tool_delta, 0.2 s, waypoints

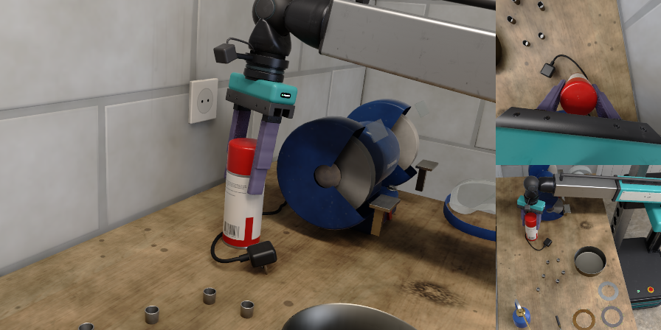R 12 263 742, -11 99 -8, -53 0 85, 65. Camera 376, 2 31 95, 100 -7 0

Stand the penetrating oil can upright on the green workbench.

R501500500500500500523
